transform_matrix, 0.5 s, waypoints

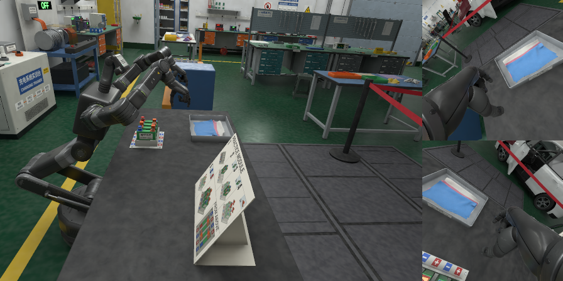R 541 -196 1042, 0 7 -100, 100 0 0, 47, tips 15 5 124, 15 89 126, 7 44 74, -10 40 66, -21 40 59. L 541 188 1043, 0 -7 -100, -100 0 0, 47, tips 15 -5 125, 15 -89 126, 7 -43 74, -10 -40 66, -22 -39 60. Base. Camera 516 -1584 1513, 13 89 -44, 99 -11 8
right matrix: -0.004 1.000 -0.004 0.541 0.997 0.004 0.072 -0.196 0.072 -0.004 -0.997 1.042; gripper: 0.047; thumb: 0.015 0.005 0.124; index: 0.015 0.089 0.126; middle: 0.007 0.044 0.074; ring: -0.010 0.040 0.066; little: -0.021 0.040 0.059
left matrix: 0.000 -1.000 -0.001 0.541 -0.997 0.000 -0.075 0.188 0.075 0.001 -0.997 1.043; gripper: 0.047; thumb: 0.015 -0.005 0.125; index: 0.015 -0.089 0.126; middle: 0.007 -0.043 0.074; ring: -0.010 -0.040 0.066; little: -0.022 -0.039 0.060
base: 0.000 0.000 0.000

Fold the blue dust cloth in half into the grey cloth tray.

done
